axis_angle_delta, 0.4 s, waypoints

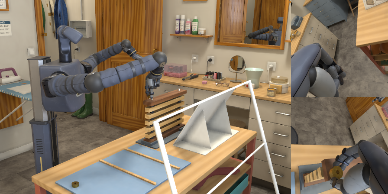R 566 -187 280, 0 1 -100, -37 93 1, 19, tips 14 28 124, 24 62 126, 5 62 125, -10 43 56, -22 42 51. L 423 430 273, 3 0 -100, -100 3 -3, 0, tips 21 -44 80, 17 -47 124, 6 -44 74, -10 -40 66, -22 -39 60. Base. Camera 759 -1720 687, -14 96 -26, 99 14 0

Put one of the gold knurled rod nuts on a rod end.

right position: 2.5 4.2 -0.3; rotation: -0.10 -0.78 -0.61 0.4; gripper: 0.5; thumb: 0.1 2.0 -0.6; index: -0.2 -1.2 -0.4; middle: 0.0 -1.0 -0.4; ring: 0.0 -0.1 0.0; little: 0.1 0.0 0.1
left position: 0.0 0.0 0.1; rotation: -0.91 -0.30 -0.28 0.1; thumb: 0.0 0.0 0.0; index: -0.1 -0.1 0.0; middle: 0.0 0.1 0.1; ring: 0.0 0.0 0.0; little: 0.0 0.0 0.0
